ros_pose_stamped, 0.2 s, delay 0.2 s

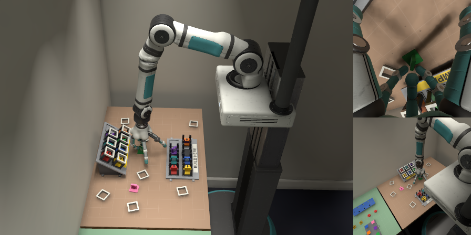R 509 -26 886, 7 -5 -100, 100 -1 7, 87, tips 0 -119 127, 111 -36 129, 9 13 146, 12 -17 93, -16 -5 147. Base. Camera 361 1300 2219, -1 -76 -65, -100 0 3
pose: {position: {x: 0.5087, y: -0.0256, z: 0.8856}, orientation: {x: 0.710, y: 0.703, z: 0.006, w: 0.043}}
gripper: {position: 0.0874}
thumb: {thumb_x: 0.0000, thumb_y: -0.1186, thumb_z: 0.1274}
index: {index_x: 0.1113, index_y: -0.0361, index_z: 0.1295}
middle: {middle_x: 0.0095, middle_y: 0.0128, middle_z: 0.1464}
ring: {ring_x: 0.0121, ring_y: -0.0167, ring_z: 0.0928}
little: {little_x: -0.0156, little_y: -0.0054, little_z: 0.1468}
base: {forward: 0.0000, left: 0.0000, turn_left: 0.000}

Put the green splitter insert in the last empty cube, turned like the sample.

pose: {position: {x: 0.5087, y: -0.0257, z: 0.8858}, orientation: {x: 0.710, y: 0.703, z: 0.006, w: 0.043}}
gripper: {position: 0.0819}
thumb: {thumb_x: 0.0000, thumb_y: -0.1189, thumb_z: 0.1274}
index: {index_x: 0.1113, index_y: -0.0360, index_z: 0.1294}
middle: {middle_x: 0.0041, middle_y: 0.0052, middle_z: 0.1460}
ring: {ring_x: 0.0120, ring_y: -0.0167, ring_z: 0.0928}
little: {little_x: -0.0064, little_y: -0.0022, little_z: 0.1459}
base: {forward: -0.0001, left: 0.0000, turn_left: 0.000}
